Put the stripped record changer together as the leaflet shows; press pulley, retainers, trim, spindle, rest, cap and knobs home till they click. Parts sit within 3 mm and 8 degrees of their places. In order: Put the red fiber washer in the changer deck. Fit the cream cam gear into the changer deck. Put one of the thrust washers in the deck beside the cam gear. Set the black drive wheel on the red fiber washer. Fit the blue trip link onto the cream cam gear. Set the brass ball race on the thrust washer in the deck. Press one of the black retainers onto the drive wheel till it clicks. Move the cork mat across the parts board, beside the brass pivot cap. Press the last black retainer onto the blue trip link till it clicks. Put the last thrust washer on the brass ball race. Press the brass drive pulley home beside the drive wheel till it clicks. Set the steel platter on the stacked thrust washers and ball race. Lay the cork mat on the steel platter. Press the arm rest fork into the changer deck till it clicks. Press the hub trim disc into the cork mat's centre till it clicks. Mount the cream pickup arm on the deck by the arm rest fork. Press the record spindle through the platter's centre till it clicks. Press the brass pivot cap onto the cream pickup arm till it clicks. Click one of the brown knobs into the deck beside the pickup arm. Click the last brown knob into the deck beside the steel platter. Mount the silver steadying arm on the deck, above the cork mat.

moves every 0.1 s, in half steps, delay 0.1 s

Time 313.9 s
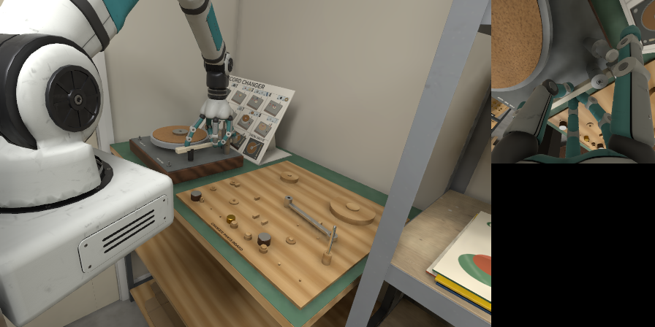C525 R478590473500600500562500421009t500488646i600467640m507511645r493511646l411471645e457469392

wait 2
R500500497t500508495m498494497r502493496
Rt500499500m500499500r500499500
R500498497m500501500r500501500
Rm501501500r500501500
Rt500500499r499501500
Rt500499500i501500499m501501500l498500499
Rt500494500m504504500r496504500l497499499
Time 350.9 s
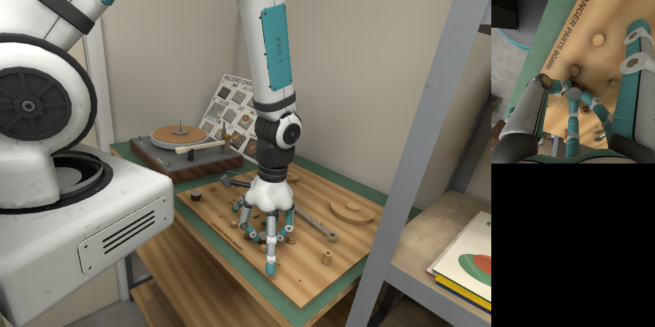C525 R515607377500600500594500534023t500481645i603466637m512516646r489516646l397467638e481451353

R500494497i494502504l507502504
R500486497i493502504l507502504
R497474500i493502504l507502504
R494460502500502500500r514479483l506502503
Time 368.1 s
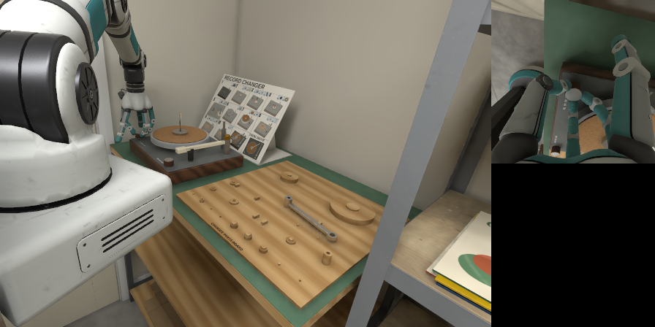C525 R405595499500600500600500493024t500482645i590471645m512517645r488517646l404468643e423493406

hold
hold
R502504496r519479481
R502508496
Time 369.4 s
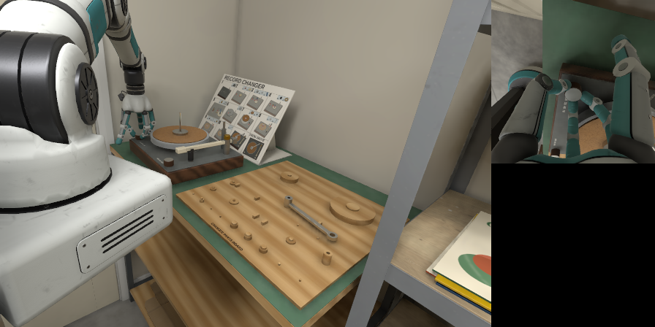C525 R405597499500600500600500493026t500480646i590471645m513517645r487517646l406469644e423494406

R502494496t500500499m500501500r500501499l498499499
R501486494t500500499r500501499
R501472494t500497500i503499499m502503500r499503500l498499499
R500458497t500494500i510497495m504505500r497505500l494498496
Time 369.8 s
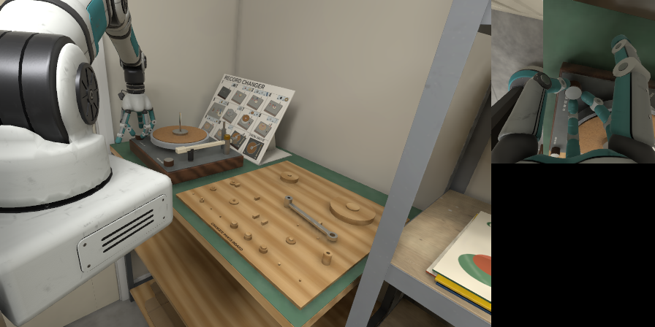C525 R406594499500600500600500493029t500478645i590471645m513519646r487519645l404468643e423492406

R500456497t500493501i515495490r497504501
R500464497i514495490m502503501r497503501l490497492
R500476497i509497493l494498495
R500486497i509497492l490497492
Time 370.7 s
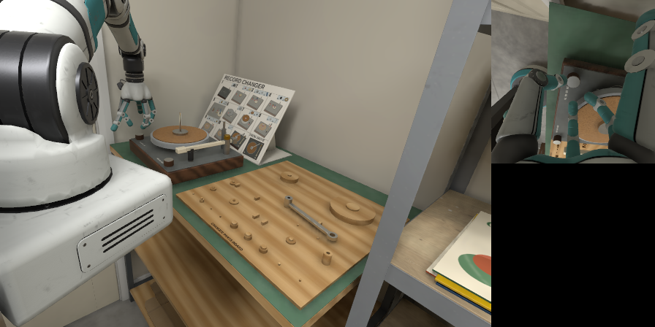C525 R405587499500600500600500493041t500471646i613463629m517523647r483523646l390464632e424489404

Rt500491503i496501503m505507503r494508503l500501500
Rt500472506i488504509m517523506r483523506l509503507
Rt500456504i480507514m528539503r472539503l518506512
Rt500451497i478507513m530541497r470541497l520506511
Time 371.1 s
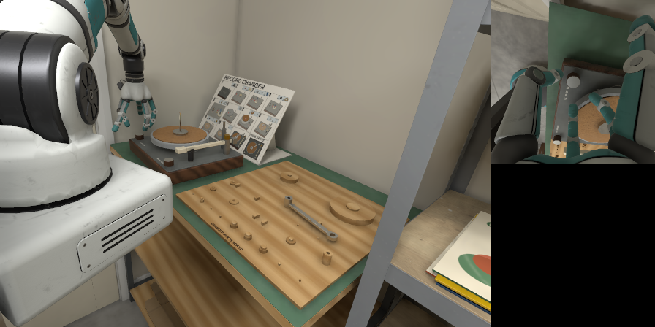C525 R405587499500600500600500493093t500445652i602467638m532544653r468544652l401468641e424489404

Rm521529494r479529494l513504506
Rt500482495i491503504
Rt500493498
hold
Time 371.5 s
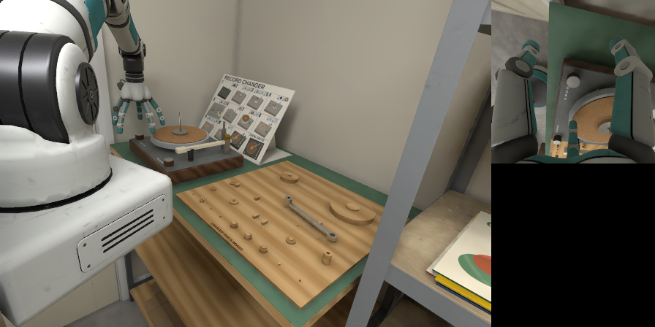C525 R405587499500600500600500493158t500410647i586472646m552572647r447572647l414472647e424489404

hold
R502484496t500505500i497501501m499499500r501499500l502501500
R505468494500498500500t500509500i494502501m497496500r503496500l505502500
R517446486500494500500t500511500i491503500m495493500r505493500l508503500
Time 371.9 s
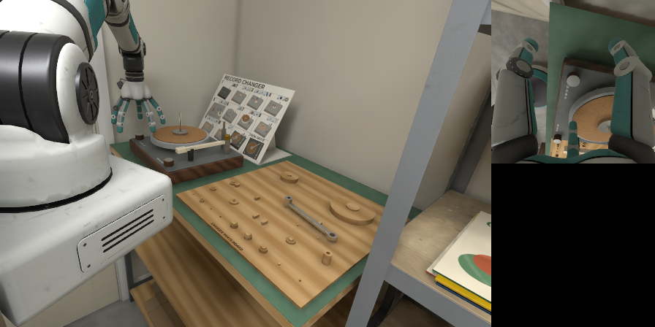C525 R406584499500600500600500494158t500414647i583473647m551571647r449571647l417473647e424487404

R533432477500488500500t500510500i490503500m494492500r506492500l509503500
R552430463500482500500t500508500i490503500m494492500r506491500l510503500
R567440453500478500500t500506500i490503500m494492500r506491500l510503500
R578454447500474500500t500504500i490504500m494492500r507491500l510503500
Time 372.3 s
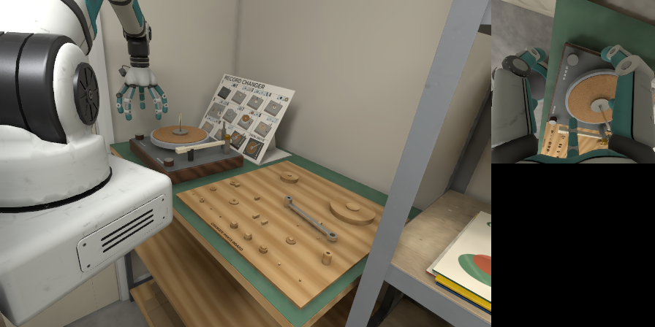C525 R416570492500600500600500506133t500426647i571477647m544560647r456560647l429477647e429473396

R581464445500472500500t500505500i490504500m494492500r507491500l510503500
R583474444500472500500t500506500i489504500m494491500r507491500l510503500
R583480441497470500500t500507500i489503500m494491500r507491500l510503500
R586484441497470500500t500508500i489503500m494491500r507491500l510503500
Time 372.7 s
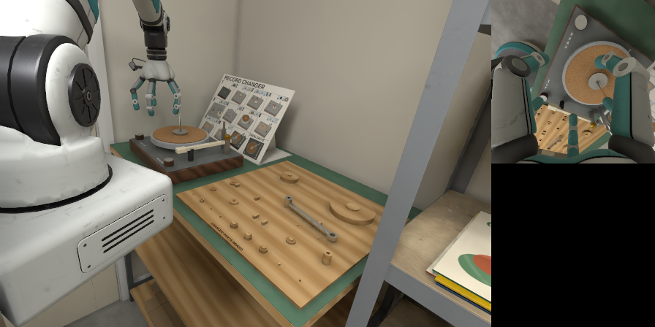C525 R434565481500600500596500528111t500433647i558481647m537550647r464549647l441481647e437461387

R586486441500470500500t500508500i489503500m494491500r507491500l510503500
R586490441500470500500t500508500i489504500m493491500r507490500l511504500
R586494441499472498500t500508500i489504500m493491500r507490500l511504500
R586498441499472498500t500509500i489504500m493491500r507490500l511504500
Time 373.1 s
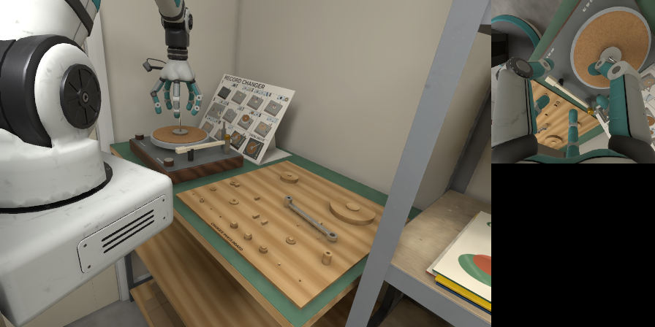C525 R452563469500600500588500548086t500443647i545485647m529540647r473538647l453485647e444454378

R586498441499470498500t500510500i489504500m493490500r507490500l511504500
R586498441500470500500t500510500i489504500m493490500r507490500l512504500
R584500443500470500500t500511500i489504500m493490500r507490500l512504500
R584502443499470498500t500511499i494502499m496495499r503495499l506502499
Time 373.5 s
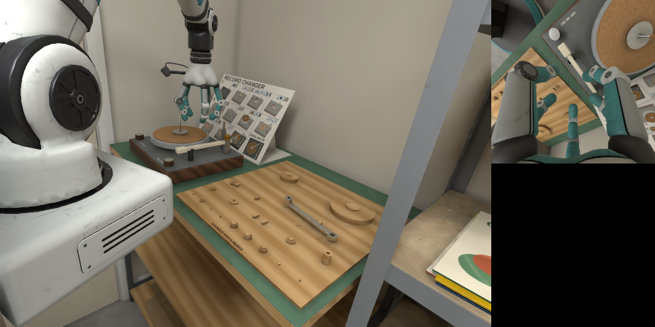C525 R471563457499600500575500566059t500455647i532490647m521529647r481526647l466489647e450449371

R586504441499470498500t500511499i494502499m496495499r503496499l506502499
R585506440500470500500t500511500m497496500r501498500l504501500
R586508441500470500500t500503500i499500500m499498500r501499500l502500500
R586510441499470498500t500507497i487504495m492489495r508489495l514504495
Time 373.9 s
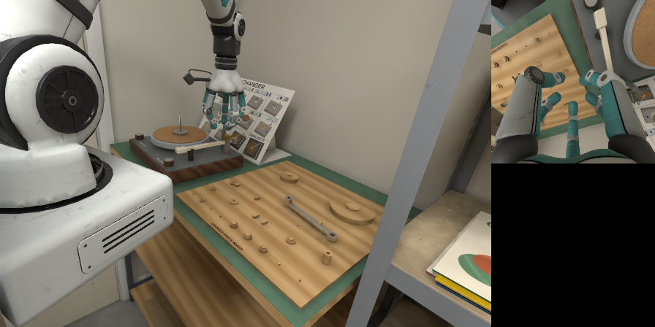C525 R489565445499600500558500582044t500468647i527492646m517524647r483523647l472491647e456448366

R584512443499472498500t500501500i499500501m499499500r501500500l501500500
R583516441500472500500t500503501i501499501r499502501
R583520444502470499500
R583526444500470497500t500504499i495501498m497496498r503496498l505502498
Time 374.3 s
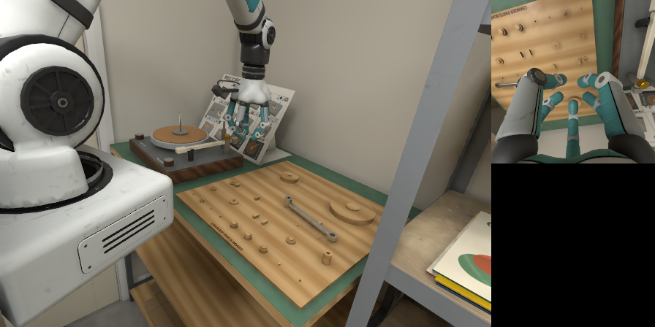C525 R507569434499600501539500592040t500470647i525492646m516522647r484522646l474491647e463448362

R581530445499472498500t500502500i501500500m501501500r499501500l499500500
R577538446499474498500
R575546450500474500500
R567560453500476500500
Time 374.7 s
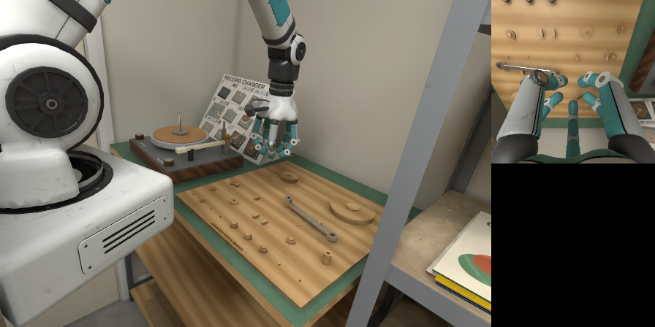C525 R526579422499600500517500599039t500472647i526492646m516522646r484522646l474492646e472451362

R557570460499480498500
R541576471500486497500
R524578483500492497500
R510562490
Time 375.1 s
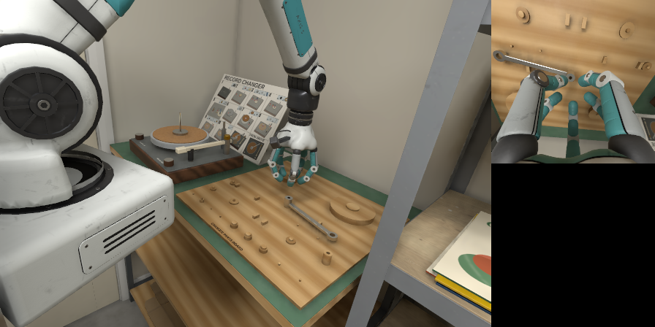C525 R534594417500600500508500600040t500472647i526492646m516522646r484523646l473491646e482459366

R504540495500498500500
R500518497
R499508498
hold
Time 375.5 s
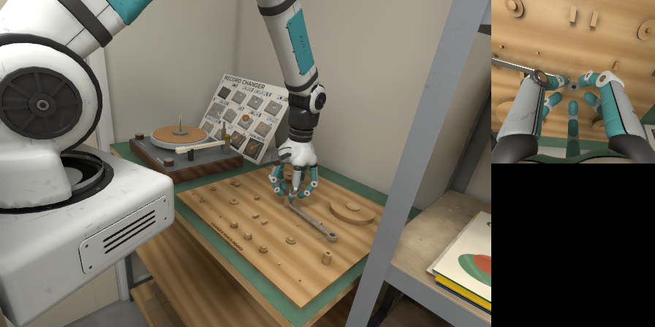C525 R534600416499600500507500600040t500472647i526492646m516522646r484523646l473491646e485462368

hold
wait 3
R497498500
hold
hold
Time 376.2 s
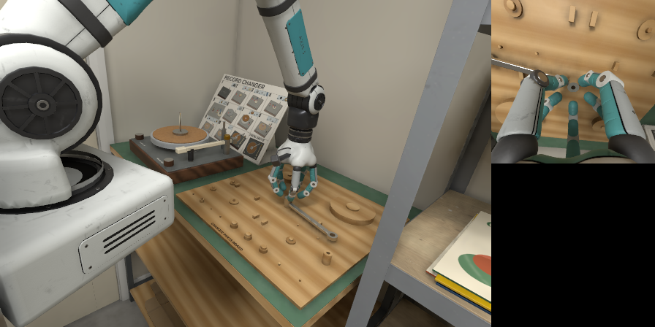C525 R534600416500600500507500600040t500472647i526492646m516522646r484523646l473491646e484462368

hold
R499504498
R499512498
R499518498
R500520497
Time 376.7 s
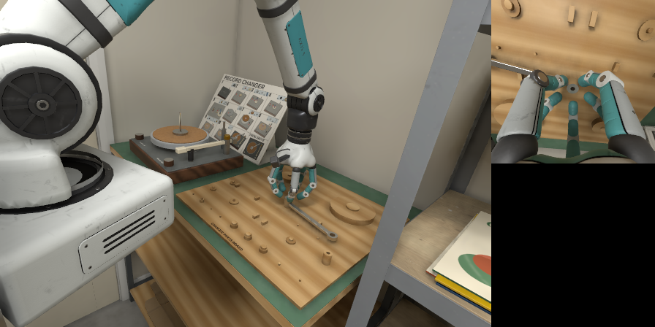C525 R534601416500600500507500600040t500472647i526492646m516522646r484523646l473491646e485463369

R500516497
R499510498
hold
hold
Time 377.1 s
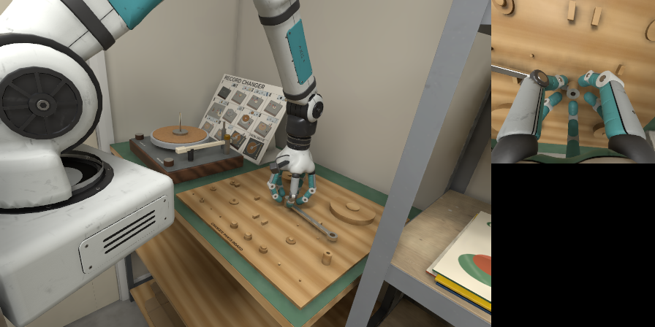C525 R534605417500600500507500600040t500472647i526492646m516522646r484523646l473491646e486465370

hold
Rt500504500i498501500m498498500r501498500l503501500
Rt500507500i494502500m496495500r503495500l506502500
Rt500510500i491503500m494492500r505492500l509503500
Rt500505500i490503500m494491500r507491500l510503500
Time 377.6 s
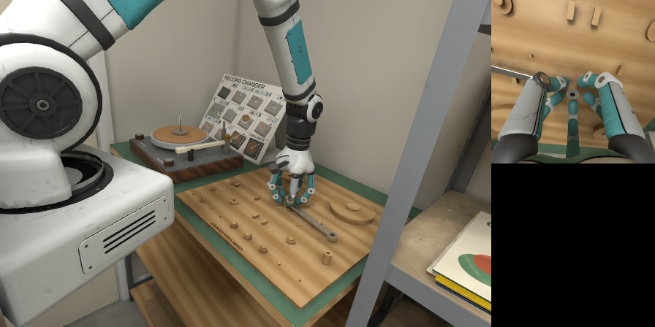C525 R534605417500600500507500600029t500479647i521493647m513519647r486519646l478493647e486465370

Rt500505500i495501500m497496500r503496500l505502500
Rt500504500i496501500m497496500r503496500l505502500
Rt500504498i495502497m497495497r503496497l506502497
Rt500510494i486504492m491487491r508488492l515504491
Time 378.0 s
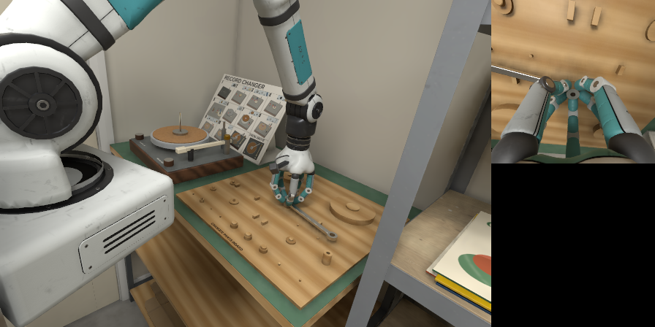C525 R534605416500600500507500600019t500483647i516495647m510514647r490514647l483495647e486465370

Rt500514491i481506487m487483486r512484487l521506486
Rt500512493i484505490m489485489r510487490l518505488
Rt500511494i487504492m491488492r509489492l517505490
Rm491488491l517505489
Ri486504492l518505489
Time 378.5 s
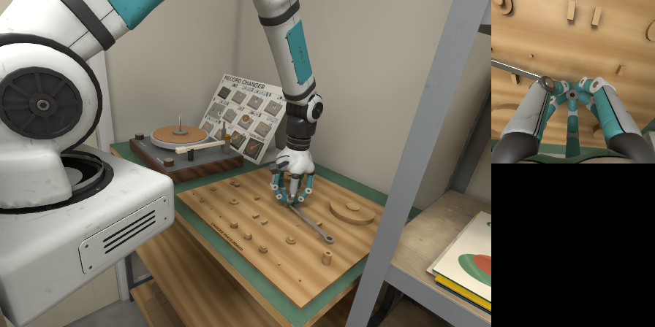C525 R534605416500600500507500600016t500484646i514496645m509513646r490512645l484495646e486465370

R499492498m491487491
R499484498
R499470498
R499454498
R496432505500506500500
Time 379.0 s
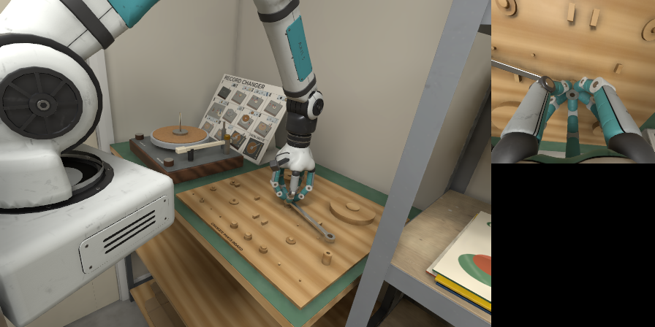C525 R534601416500600500507500600016t500484646i514495645m509512646r490512645l484495646e484461368

R490408514500514500500t500513492i484504490m489486489r511487490l520505487
R481394526500524500500t500515491i481505488m487484487r513485488l523506485
R472392540500536500500t500517489i479506486m486482485r514483486l525507482
R463400555500546500500l526507482
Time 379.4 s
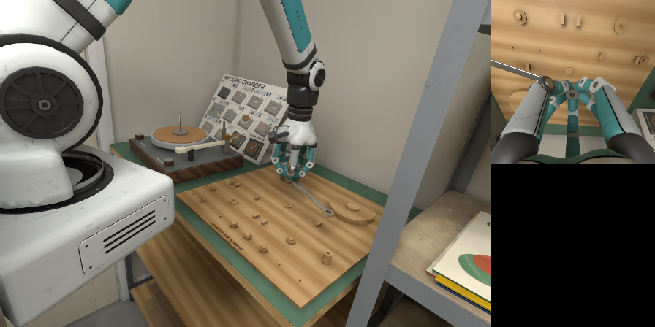C525 R531581421500600500521500598015t500484646i514495645m509512645r491512645l484495646e475453363

R457416564500554500500
R453434568498560501500t500518489i478506485m486481484r514482485l526506481
R454448570498562501500m485481484l527506481
R454460570500560500500
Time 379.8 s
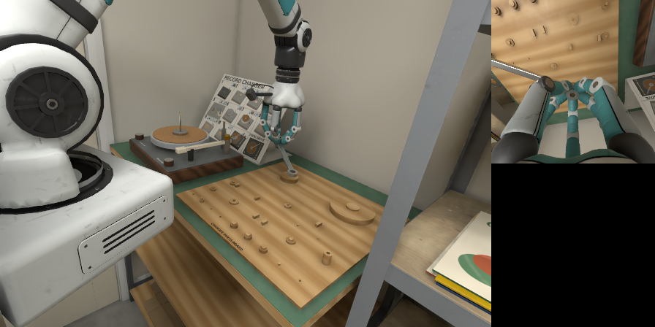C525 R521564435500600500558500581015t500484646i514495645m509512645r491512645l484495646e468451365

R453468568501560502500t500518488
R453474568501562502500
R455478568500562500500
R455484568500562500500r515482484l528506480
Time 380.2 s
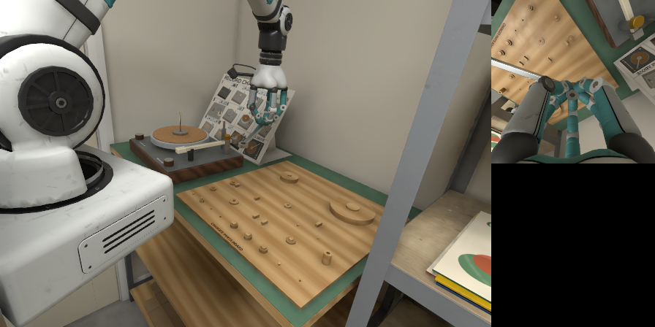C525 R511558450500600500588500548015t500484646i514495645m509512645r491512645l484495646e465453371

R453488568503560500500t500519488i477506484r515481484l528506479
R453490568503560500500l529506479
R454490567500562500500m484481484
R455494568500562500500
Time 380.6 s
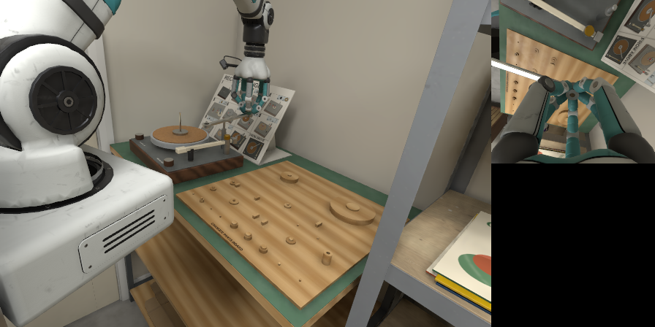C525 R501556465500600500600500504015t500484646i514495645m509512645r491512645l484495646e462458379

R455498568501560502500m484481483
R454502567501560502500
R454504567502562499500
R456510566502558499500
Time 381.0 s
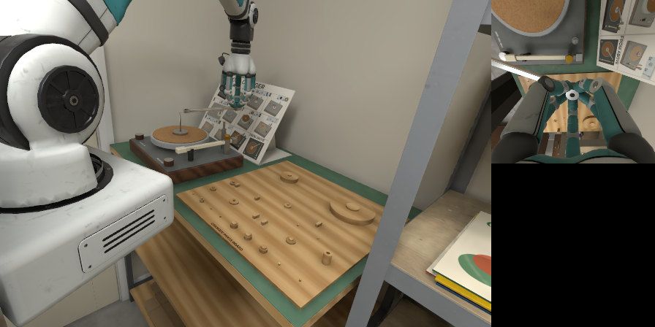C525 R491556481500600499592500460015t500484646i514495645m509512645r491512645l484495646e460467389

R460518558501552502500
R473526541501540502500
R487530519503520500500
R497524502502506499500
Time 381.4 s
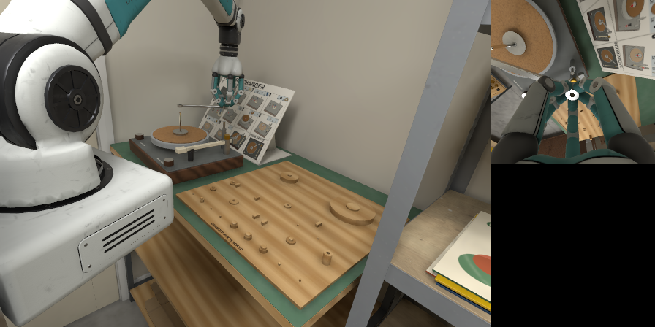C525 R483562492500600500573500431015t500484646i514495645m509512645r491512645l484495646e458475396

R499512496
R500504497t499520487i477505484m484481484l530505478
hold
R502498496501500502500
